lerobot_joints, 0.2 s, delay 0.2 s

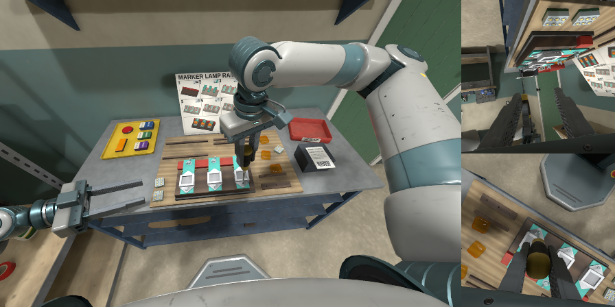R joints 97 28 -78 130 105 -99 -98, 414 -84 216, 1 -3 -100, -38 92 -3, 29. L joints -31 57 24 138 -60 49 -57, 374 238 155, 33 -91 -26, 94 34 0, 54. Torso joints 631. Base. Camera 131 -7 574, 65 -7 -75, -11 -99 0
{"right_j1.pos": 97.5, "right_j2.pos": 27.6, "right_j3.pos": -78.1, "right_j4.pos": 130.3, "right_j5.pos": 104.8, "right_j6.pos": -98.7, "right_j7.pos": -98.3, "right_grip.pos": 23, "left_j1.pos": -31.0, "left_j2.pos": 57.3, "left_j3.pos": 24.2, "left_j4.pos": 137.8, "left_j5.pos": -60.5, "left_j6.pos": 49.2, "left_j7.pos": -57.0, "left_grip.pos": 42, "t1.pos": 631.4, "forward.pos": 0.0, "left.pos": 0.0, "turn_left.pos": 0.0}

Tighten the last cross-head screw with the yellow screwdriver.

{"right_j1.pos": 95.3, "right_j2.pos": 27.7, "right_j3.pos": -76.3, "right_j4.pos": 131.5, "right_j5.pos": 103.3, "right_j6.pos": -100.1, "right_j7.pos": -135.3, "right_grip.pos": 16, "left_j1.pos": -31.0, "left_j2.pos": 57.2, "left_j3.pos": 24.2, "left_j4.pos": 137.7, "left_j5.pos": -60.5, "left_j6.pos": 49.3, "left_j7.pos": -57.2, "left_grip.pos": 42, "t1.pos": 632.4, "forward.pos": 0.0, "left.pos": 0.0, "turn_left.pos": 0.0}
